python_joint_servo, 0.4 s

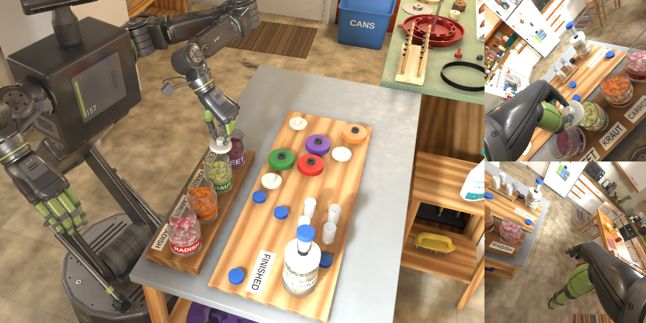R joints 52 83 -12 128 87 -97 39, 359 -353 280, 0 0 -100, 100 0 0, 96, tips 15 -12 123, 21 106 124, 4 106 125, -13 107 122, -28 104 102. L joints 106 38 -91 125 68 -88 88, 432 89 195, 1 0 -100, -100 1 -1, 8, tips 15 -30 124, 16 -61 126, 6 -45 62, -10 -43 56, -22 -42 51. Torso joints 377. Base. Camera 1018 -668 991, -42 61 -68, 83 56 0
right.servo_j([0.915, 1.452, -0.201, 2.229, 1.523, -1.697, 0.683])
right.gripper.move(0.096)
right.move_thumb(0.015, -0.012, 0.123)
right.move_index(0.021, 0.106, 0.124)
right.move_middle(0.004, 0.106, 0.125)
right.move_ring(-0.013, 0.107, 0.122)
right.move_little(-0.028, 0.104, 0.102)
left.servo_j([1.842, 0.661, -1.584, 2.190, 1.181, -1.539, 1.528])
left.gripper.move(0.008)
left.move_thumb(0.015, -0.030, 0.124)
left.move_index(0.016, -0.061, 0.126)
left.move_middle(0.006, -0.045, 0.062)
left.move_ring(-0.010, -0.043, 0.056)
left.move_little(-0.022, -0.042, 0.051)
torso.move(0.377)
base.move(0.000, 0.000, 0.000)

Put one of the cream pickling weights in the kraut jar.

right.servo_j([0.916, 1.452, -0.201, 2.230, 1.524, -1.697, 0.684])
left.servo_j([1.819, 0.600, -1.592, 2.185, 1.155, -1.551, 1.584])
left.gripper.move(0.000)
left.move_thumb(0.017, -0.042, 0.120)
left.move_index(0.017, -0.051, 0.123)
left.move_ring(-0.010, -0.043, 0.055)
base.move(0.000, 0.000, -0.001)
